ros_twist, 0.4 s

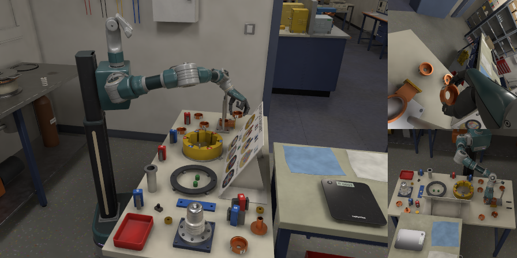R 676 -85 929, -6 -18 -98, 97 -26 -1, 51, tips 16 12 124, 24 78 125, 6 79 125, -10 42 57, -22 41 52. Base. Camera 220 -1532 1601, 13 88 -46, 99 -14 0

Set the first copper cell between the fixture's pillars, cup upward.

twist: {linear: {x: -0.039, y: 0.180, z: -0.043}, angular: {x: 0.01, y: -0.02, z: -0.16}}
gripper: {position: 0.037}
thumb: {thumb_x: 0.000, thumb_y: 0.000, thumb_z: 0.000}
index: {index_x: 0.000, index_y: 0.000, index_z: 0.000}
middle: {middle_x: 0.000, middle_y: 0.000, middle_z: 0.000}
ring: {ring_x: -0.002, ring_y: 0.003, ring_z: -0.002}
little: {little_x: 0.000, little_y: 0.000, little_z: 0.000}
cmd_vel: {linear: {x: 0.000, y: 0.000}, angular: {z: 0.000}}
